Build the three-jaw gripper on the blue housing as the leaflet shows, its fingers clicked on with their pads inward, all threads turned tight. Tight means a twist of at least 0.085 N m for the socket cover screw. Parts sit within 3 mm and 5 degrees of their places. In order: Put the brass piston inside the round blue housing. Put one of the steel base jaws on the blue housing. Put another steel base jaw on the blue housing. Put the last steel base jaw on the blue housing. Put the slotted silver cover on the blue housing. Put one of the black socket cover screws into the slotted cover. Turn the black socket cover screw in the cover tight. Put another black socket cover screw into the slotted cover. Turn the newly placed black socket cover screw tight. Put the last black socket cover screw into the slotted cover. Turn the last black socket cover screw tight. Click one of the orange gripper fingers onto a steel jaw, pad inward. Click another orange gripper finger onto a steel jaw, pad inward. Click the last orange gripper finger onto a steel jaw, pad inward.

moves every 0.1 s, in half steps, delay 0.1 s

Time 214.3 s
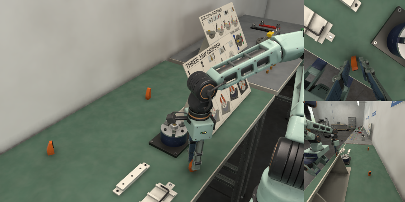C533 R535668424500600500480500598030e617574445

hold
hold
hold
hold
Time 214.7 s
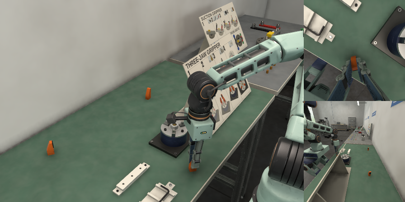C533 R535668424500600500480500598015e617574445

hold
hold
hold
R500492500
R500482500
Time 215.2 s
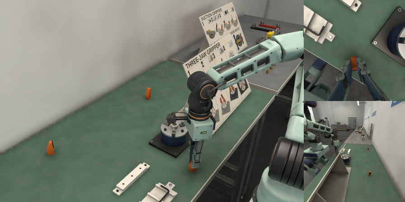C533 R535668424500600500480500598015e617574445

R497466508500510500500
R490452522500524500500
R478442542500536500500
R468438564500544500500
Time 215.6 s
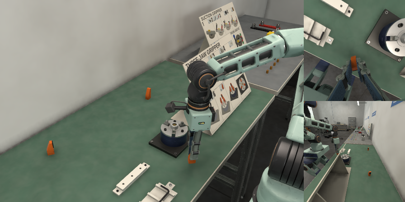C533 R533659428500600500492500600015e618572442

R461440581500550500500
R456444590500552500500
R454452594502552499500e454482502
R454464594503550500500
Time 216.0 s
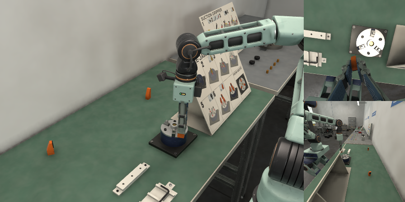C533 R523645448500600499535501594015e610565440

R456478590503548500500
R463492579503540500500
R473510555503524500500
R486522530503510500500
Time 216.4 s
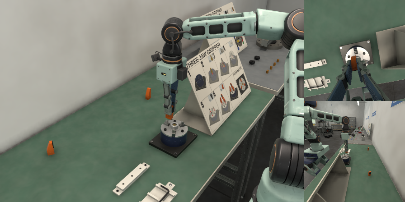C533 R516643465501600499560501580015e599565443

R495520512
R500512503501500502500
R502506499
hold
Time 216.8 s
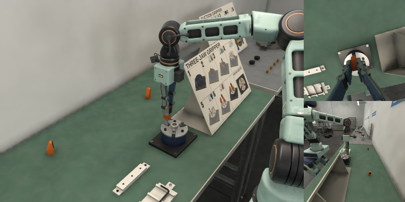C533 R515646467500600500561500579015e599566444

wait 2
R498504501
R498508501
R498510501
R499510498
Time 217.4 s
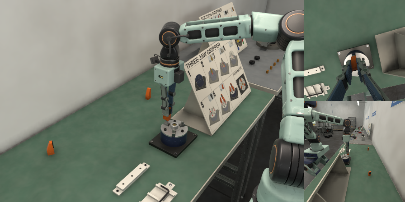C533 R515647467500600500561500579015e599567444

R499510498
R500510500
R500512500
R500516500
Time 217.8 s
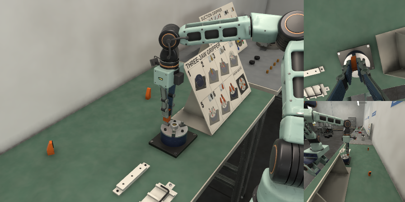C533 R515648467500600500561500579015e599567445

R498500501
hold
hold
R500502500
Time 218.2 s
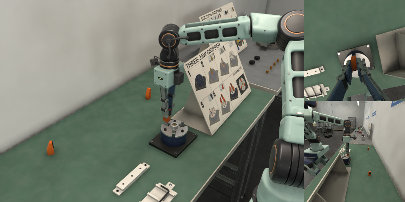C533 R515648467500600500561500579015e599567444

hold
hold
hold
R500504500
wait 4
R498504501
hold
R501504502
R502504499
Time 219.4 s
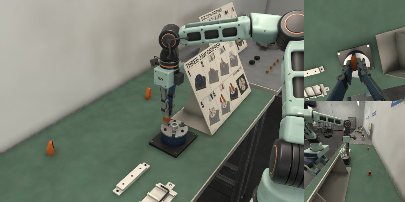C533 R515649467500600500561500579015e599567445

R497502500
hold
R498504501
R498504501
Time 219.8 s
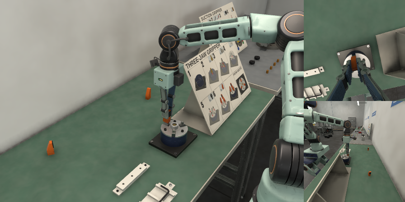C533 R515649467501600499561500579015e598567445

R498504501
R500504500
R500504500
hold
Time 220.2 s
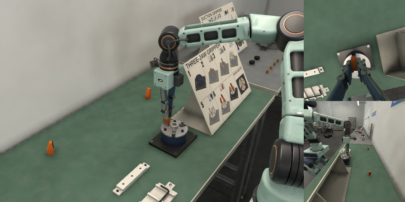C533 R515650467500600500561500579015e598568445

R500504500
R500506500
R500506500
R500508500499500498500
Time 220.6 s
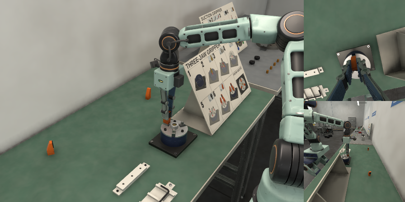C533 R515651467500600500561500579015e599568445

hold
R500506500
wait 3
R500500500
hold
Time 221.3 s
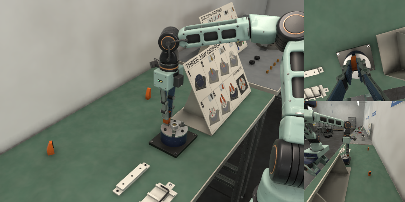C533 R515651467501600499561500579015e598568445

hold
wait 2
R500506500
R500512500
R500516500
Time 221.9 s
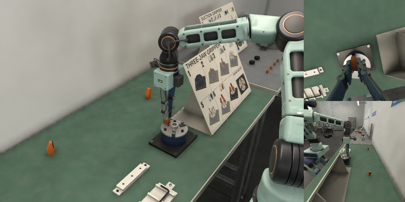C533 R515651467501600499561500579015e598568445

R498518501
R498518501
hold
R498512501
R498504501
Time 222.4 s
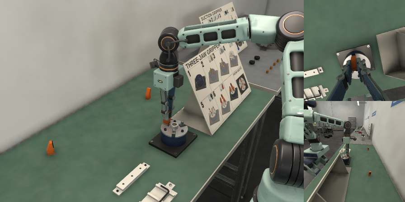C533 R515651467501600500561500579015e598568445

R498500501
R498494501
hold
hold
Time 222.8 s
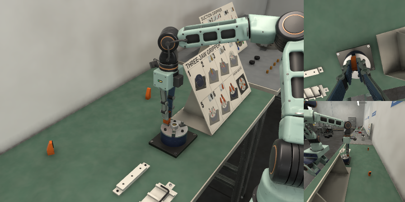C533 R515651467501600499561500579015e598568445

hold
R500500500500500500500
hold
hold
hold
R500500500500500500513
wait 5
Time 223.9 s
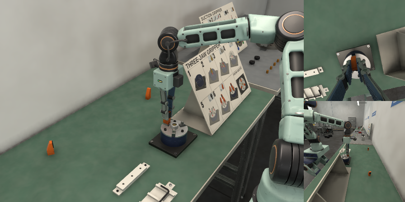C533 R515651467501600499561500579016e598568445

hold
hold
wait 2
R500458500501500502500
R493422498501498502503
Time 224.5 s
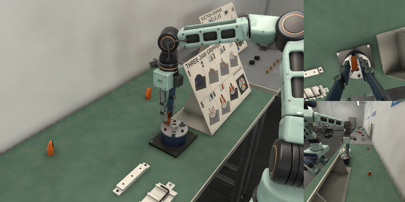C533 R515650467501600499561500579028e598566444

R458436491505486506500
R416474485508474512500
R394500481509468513500
R385510477509466516503
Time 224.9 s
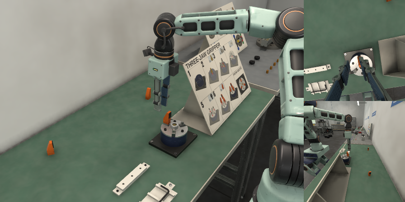C533 R506639465496600502553500585031e594565443

R384514478507466518500e441532527
R385516477506464519500e443538525
R387520479507464520500e443538523
R385522477505466522505
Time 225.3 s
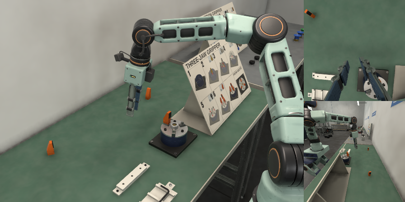C533 R481642460484599505529500596034e580571448

R387522476503466521500
R388524477501466520500
R388524477501466520500
R387526479500466521504
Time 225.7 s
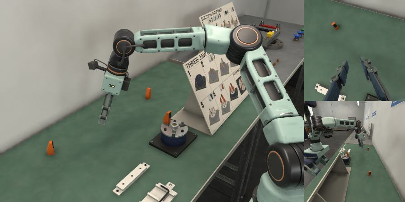C533 R453647455468595499500501600039e561584452

R388528477498466523500
R390532479498466520500
R398530479497470518500
R415530481497478515500
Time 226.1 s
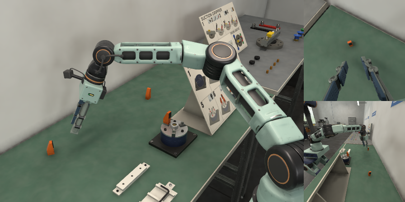C533 R432652451458590489477501597043e549595452

R440526488
R461522491501496504500
R480512496
hold
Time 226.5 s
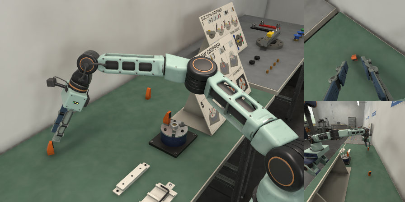C533 R418658447454587483466500594043e537604448

hold
hold
R489524496500502500491
R479544491500504500487
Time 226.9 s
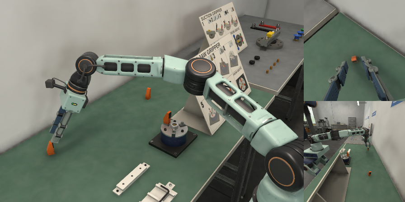C533 R417659447453587483466500594043e537604448

R478548490
R481534493
R489522496
R495510497
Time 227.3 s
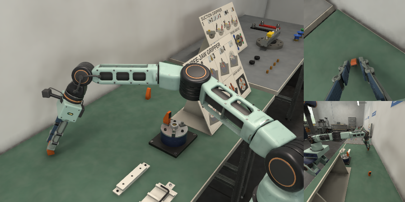C533 R413667446453587484468500595030e533608446

hold
R500500500
R500500500500500500470
hold
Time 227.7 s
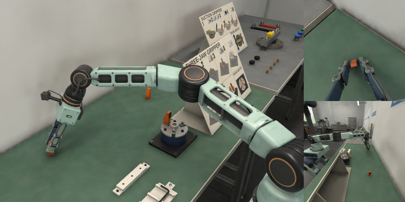C533 R412669445453587484468500595030e532609446

R500500500
hold
hold
hold
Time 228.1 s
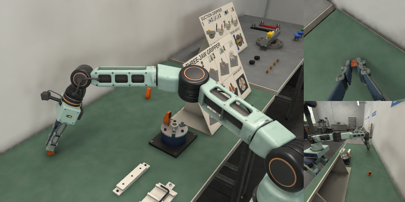C533 R412669445453587484468500595015e532609446

hold
hold
R500492500
R503482500500504500500
R514470501500518500500
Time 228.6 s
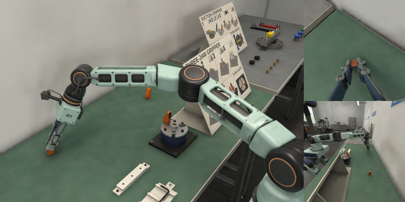C533 R412668445453587484468500595015e532609446

R531460500500536500500
R558452497500554500500e572414517
R584452496499566498500e579392503
R598456498499576498500e574378479
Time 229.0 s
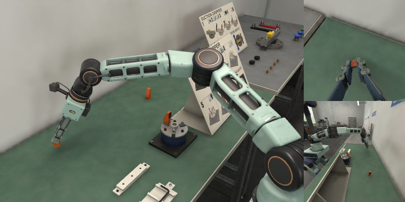C533 R424657445449586504507499600015e547589449

R601460495497578497500
R604462498497580497500
R605462500497580497500
R606464501497580497500
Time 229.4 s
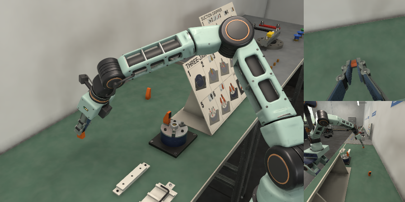C533 R444649445457586528556500583015e556570441

R606466504499582496500e518436435
R605468505499580496500e511452443
R603468506500580497500e511460448
R606468509499582498500
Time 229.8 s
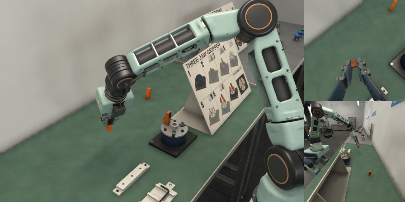C533 R467642446481586547593501536015e562554426

R607470514497582497500
R608474518497580497500
R606478522497580497500
R603480528499580498500e509496495
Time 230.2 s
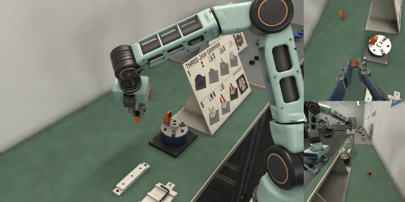C533 R494635450515587548595501469015e567546415

R601486535499580498500
R600498540497580497500
R596510541499578498500
R582530540499568498500
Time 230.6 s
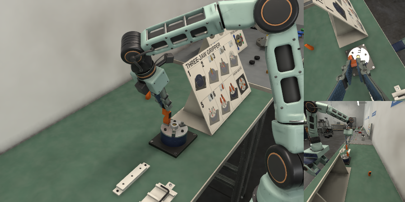C533 R517635459539587530560501420015e570546417

R567546535499554498500e504522541
R538550520499530498500e502520536
R515542508e500512521
R504526502
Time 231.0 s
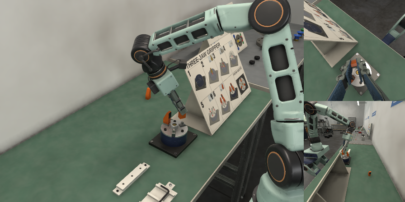C533 R527645464546587518538500407015e571550424

R500514500
R500506500
hold
hold
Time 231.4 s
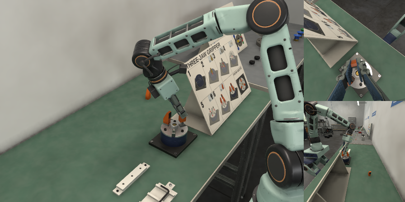C533 R527647464546587519538500408015e570551424

hold
R499498498
R499494498
hold
R499502498
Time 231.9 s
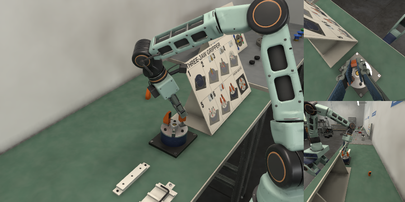C533 R527646464546587519538500408015e570550424

R500510500
R500512500
R500512500
R500510500
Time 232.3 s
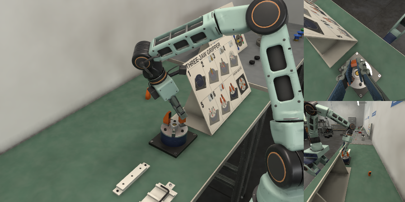C533 R526648464546587519538500408015e570551425

R500512500
R497516500
R498500501500500500500
hold
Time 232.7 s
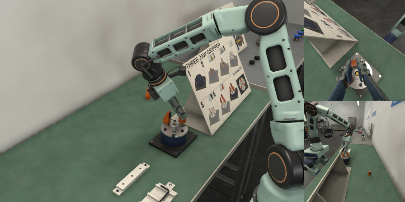C533 R526648464547586520538500408015e569551425

hold
hold
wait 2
R499510498498498501500
R499518498
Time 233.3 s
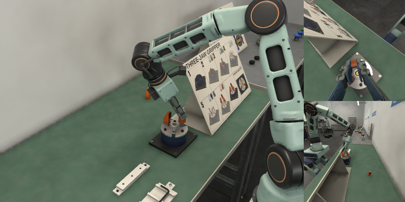C533 R526648464547586519538500407015e570551425

R499520498
R499512498
R499512498
R499510498
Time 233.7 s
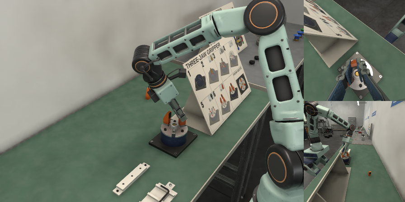C533 R527650464547586520539500408015e569552426

R499500498
R499490498
R499484498
R499484498
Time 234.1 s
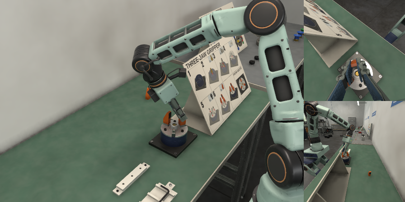C533 R527649464546587519539500408015e570551425

hold
hold
R500498500
hold
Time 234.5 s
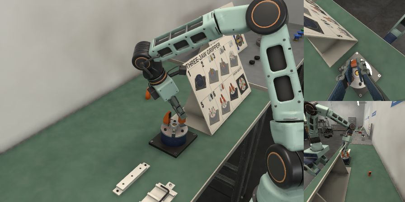C533 R526648463546587519539500408015e570551424

hold
hold
R501512502
R500522500
R499526498
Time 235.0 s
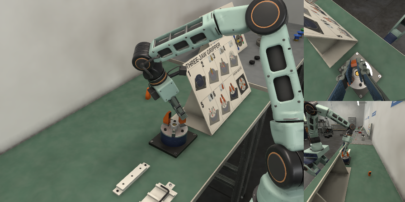C533 R527650464546586519539500408015e569551425

R499520498
hold
hold
R499502498
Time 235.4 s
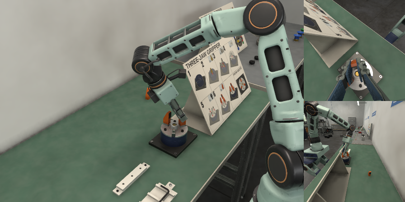C533 R527651464547586520539500408015e568552425

R499490498
R499482498
R499478498e509494498
hold
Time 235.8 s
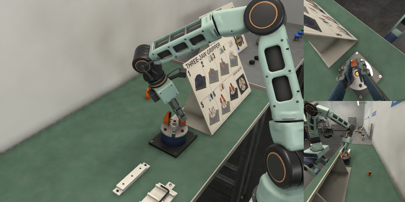C533 R527650464546587519539500408015e569551425

hold
hold
R500500500
hold
hold
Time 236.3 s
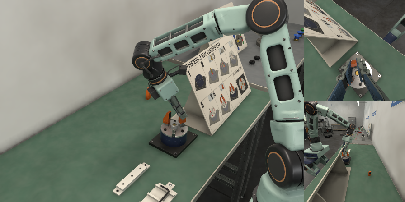C533 R526648464546587519539500408015e570551425

R500510500
R500522500
R499528498
R499526498
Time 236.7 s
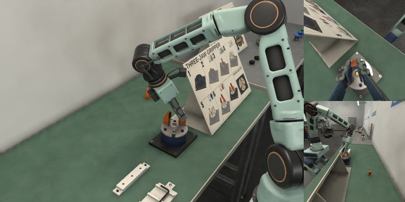C533 R527651464547586520539500408015e569552426

hold
R499518498
R499504498
R499490498
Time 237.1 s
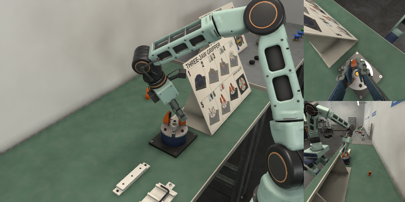C533 R527651464547586520539500408015e569552426

R499482498
R499478498
hold
hold
